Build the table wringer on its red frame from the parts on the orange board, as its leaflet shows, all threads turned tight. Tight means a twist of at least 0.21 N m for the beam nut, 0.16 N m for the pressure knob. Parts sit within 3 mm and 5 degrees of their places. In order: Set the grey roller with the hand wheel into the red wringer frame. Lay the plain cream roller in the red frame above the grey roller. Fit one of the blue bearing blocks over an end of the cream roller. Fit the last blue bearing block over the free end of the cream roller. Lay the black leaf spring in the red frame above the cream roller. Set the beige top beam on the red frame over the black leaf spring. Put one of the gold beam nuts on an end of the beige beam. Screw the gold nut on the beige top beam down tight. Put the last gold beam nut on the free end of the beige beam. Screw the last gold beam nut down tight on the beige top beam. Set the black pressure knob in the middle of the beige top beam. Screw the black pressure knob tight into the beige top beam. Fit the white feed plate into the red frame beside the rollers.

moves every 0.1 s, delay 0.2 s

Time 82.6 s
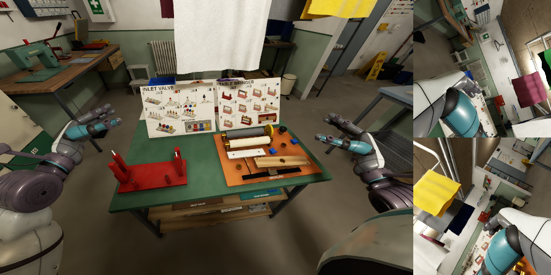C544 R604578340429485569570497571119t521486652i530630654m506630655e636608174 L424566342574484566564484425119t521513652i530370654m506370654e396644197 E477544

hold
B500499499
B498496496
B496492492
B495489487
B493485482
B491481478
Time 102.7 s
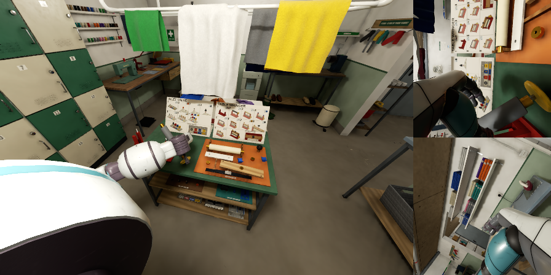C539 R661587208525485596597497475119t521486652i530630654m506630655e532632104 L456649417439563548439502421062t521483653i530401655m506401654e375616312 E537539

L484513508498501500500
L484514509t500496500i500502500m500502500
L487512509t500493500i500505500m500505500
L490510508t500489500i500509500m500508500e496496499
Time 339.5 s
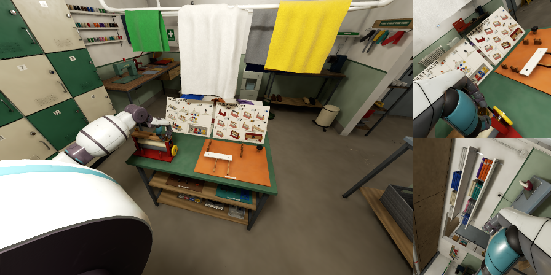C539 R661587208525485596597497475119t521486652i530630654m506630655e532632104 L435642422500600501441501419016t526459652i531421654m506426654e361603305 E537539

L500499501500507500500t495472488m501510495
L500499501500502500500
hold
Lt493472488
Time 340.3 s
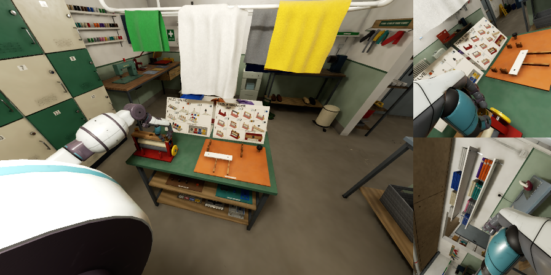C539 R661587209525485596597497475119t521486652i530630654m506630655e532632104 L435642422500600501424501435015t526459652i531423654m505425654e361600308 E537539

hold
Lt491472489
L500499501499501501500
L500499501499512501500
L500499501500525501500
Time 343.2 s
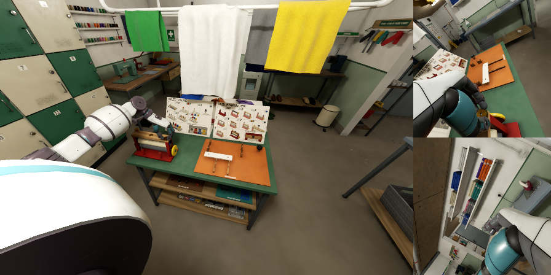C539 R661587209525485596597497475119t521486652i530630654m506630655e532633105 L434642421501600501400501493017t522460652i530424653m506423654e366593321 E537539

hold
L500500503499505500500
L500500503499510500500
L500500504500510501500
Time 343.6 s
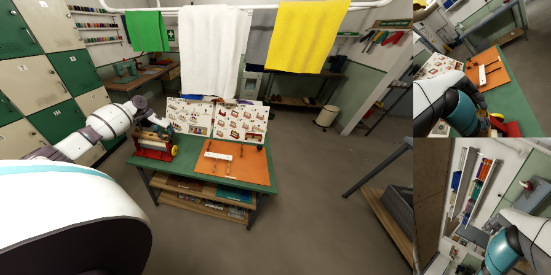C539 R661587209525485596597497475119t521486652i530630654m506630655e532632105 L434642421500600500400500501017t522460652i530425653m506423654e367592324 E537539

L501500503500508501500
L501500502500505501500t499471489m501513495
hold
Lt501470489i499516494
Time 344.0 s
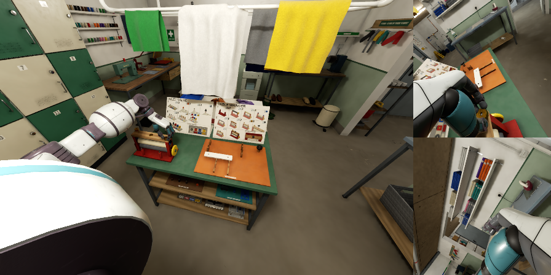C539 R661587209525485596597497475119t521486652i530630654m506630655e532633105 L434642422500600500401500512017t517461652i530423654m506423654e369592326 E537539

hold
Lt501477492i499512496m500509496
Lt500492498i500504499m500503499
Lt499500500i500499500m500499500
Lt499500500
Lt499500500i500499500m500499500
L500501500t499500499i500499500m500499500
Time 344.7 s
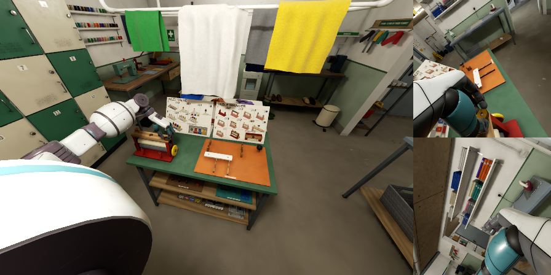C539 R661587209525485596597497475119t521486652i530630654m506630655e532632105 L434642422500600501401500513020t518462653i531422654m507423655e370591327 E537539

Lt499502499i500497500m500497500
Lt501505499i499494500m500494500
Lt503505500i499494500
Lt503503501i499496501m499496500
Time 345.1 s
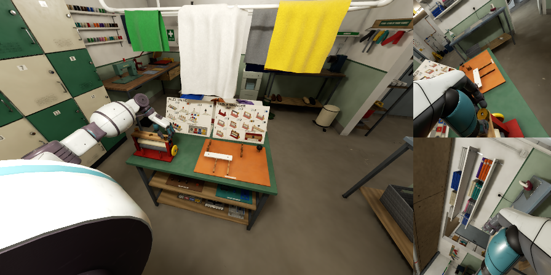C539 R661587209525485596597497475119t521486652i530630654m506630655e532632104 L434642422500600501401500513025t517465652i531419654m507421655e370591327 E537539

L500500500500499500500t503501501i500500501
L500499500500491500500e492497493
L500497499500481500500e488503484
L500497499500469499500e490523472
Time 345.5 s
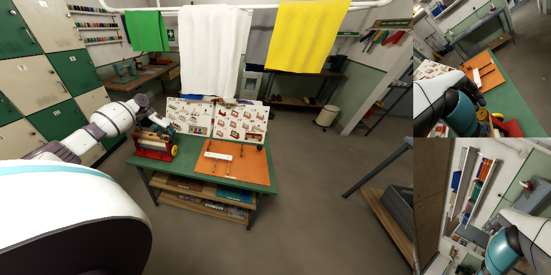C539 R661587208525485596597497475119t521486652i530630654m506630655e532632104 L434642422500600500401500511034t520469653i530415655m506416655e369591325 E537539

L500499499500460499500e490531465
L500502499500455500500
L500500500501455500500t500499500i500503500m500502500
L500500500502463500500i500501500m500501500
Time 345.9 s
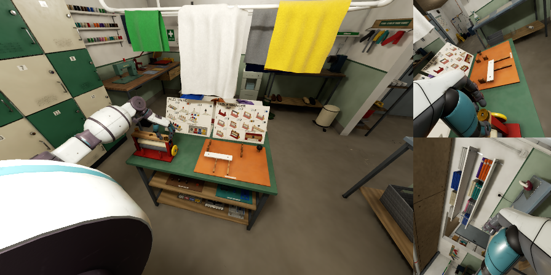C539 R661587208525485596597497475119t521486652i530630654m506630655e532632104 L435642422500600499404500472033t521469653i530416655m506416655e365598317 E537539

L501502500501473500500t501493499i500505499m500502499
L501501500501486500500t500499500i500503500m500501500
L500501500501495500500t500497500i500506500m500505500
L500501500t500498500i500499500
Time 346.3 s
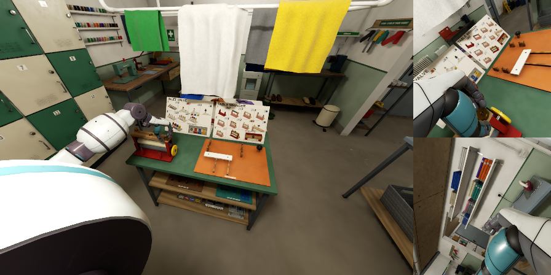C539 R661587208525485596597497475119t521486652i530630654m506630655e532632104 L435642422500600499434499425027t522466653i530419655m506417654e362603306 E537539

Lt500497500m500505500
Lt500497500m500505500
Lt500497500m500505500
Li500503499m500501499
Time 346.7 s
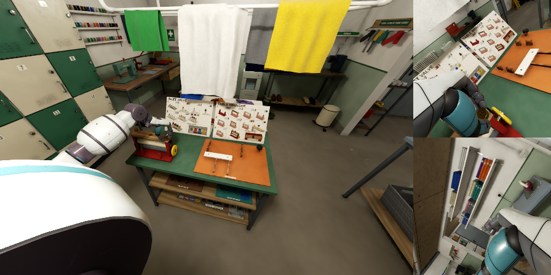C539 R661587208525485596597497475119t521486652i530630654m506630655e532632104 L435642421500600500435500424023t522463653i530419655m506422654e362604306 E537539

Lt501489497i500508498m500503498
Lt501482495i499512497m500505497
L500500500500502500500t501485496i499510498
L500499500500511500500t501482495i499511497m500506498
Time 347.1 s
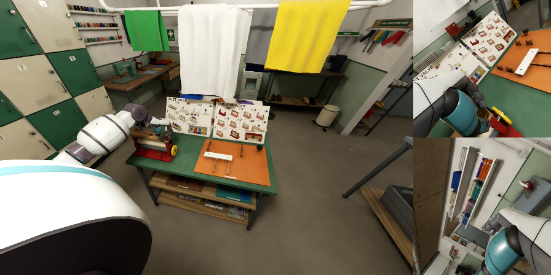C539 R661587208525485596597497475119t521486652i530630654m506630655e532632104 L435642421500600500435500424019t522462653i530421654m506423654e362604306 E537539

L500499500500520500500t502480493i500514496m501507497
L500500501500517500500t501480493
Lt500476492i500517495m501509497
L500499500t499473490i499519493m501509497
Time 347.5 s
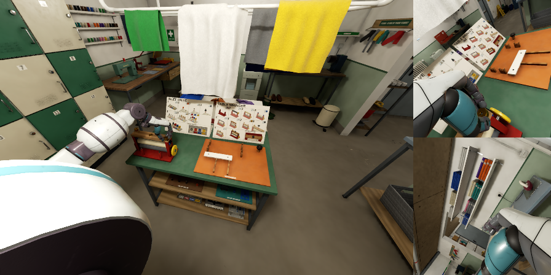C539 R661587208525485596597497475119t521486652i530630654m506630655e532632104 L434642421500600501422500437017t524460653i530421654m505425654e362602308 E537539

Lt498470488i499521492m501510496
L500499500500501500500t499469488i499522492m501511496
L500499500500505500500t498469487
L500500500500509500500
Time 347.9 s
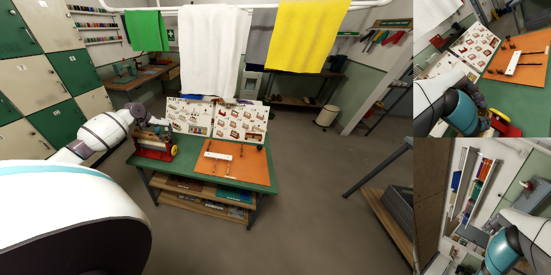C539 R661587208525485596597497475119t521486652i530630654m506630655e532632104 L434642421500600500421500439016t525460653i531422654m506425654e362601309 E537539

L500500500500510500500
L500500501500508500500
L501500501499505500500
Lt495470488m501511495
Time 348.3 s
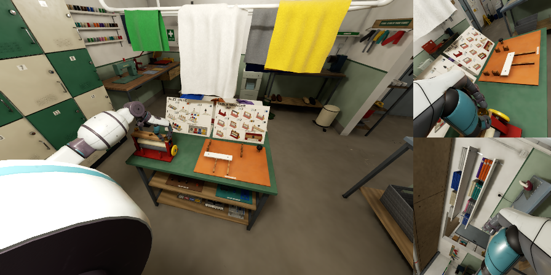C539 R661587208525485596597497475119t521486652i530630654m506630655e532632104 L434642421500600501414500448015t526459652i531422654m505425654e362600310 E537539

hold
hold
L500500500500505500500
L500500500500509500500t494469487m502510495
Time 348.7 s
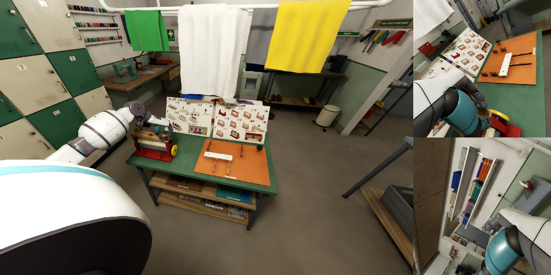C539 R661587208525485596597497475119t521486652i530630654m506630655e532632104 L434642421500600500413500450015t527459652i531423654m505426654e363600311 E537539

L500500500500509500500
L501499500500507500500t493470487
L501499500500505500500
Lt492470487
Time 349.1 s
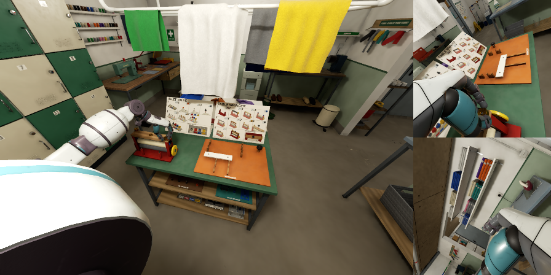C539 R661587208525485596597497475119t521486652i530630654m506630655e532632104 L434642421500600500409500459015t527459652i531422654m505426654e363599312 E537539

hold
hold
L499500502500503500500t491469488i499519493m501513495
L499500502500505500500
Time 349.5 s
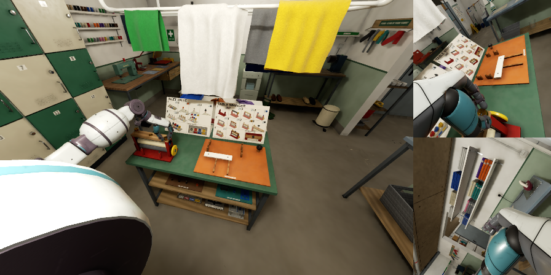C539 R661587208525485596597497475119t521486652i530630654m506630655e532632104 L434642421500600500408500461016t526460652i531424654m505424654e363599313 E537539

L499500502500506501500
L499500502500505501500t496477492i499514495m501510496
Lt498492498i499504499m501504499
Lt501501500i500498501m500500499
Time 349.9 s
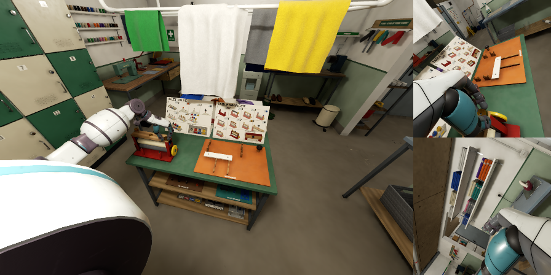C539 R661587208525485596597497475119t521486652i530630654m506630655e532632105 L434642421500600500405500468015t525459653i531425654m505424655e364598315 E537539

Li500498500
Lt499501499m500499499
Lt499501499i499499499
Lt499502499i499498499m500497500
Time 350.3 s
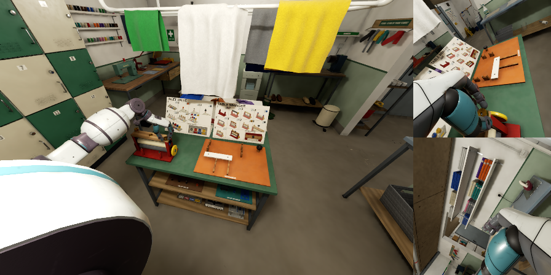C539 R661587208525485596597497475119t521486652i530630654m506630655e532632104 L434642421500600500405500469020t527462653i531421655m505423655e364598315 E537539

L500500500t498507500i499493500m500493500
Lt496508500i499492500m500493500
Lt496505501i499493501m501495500
L500498500i500498500m501497500
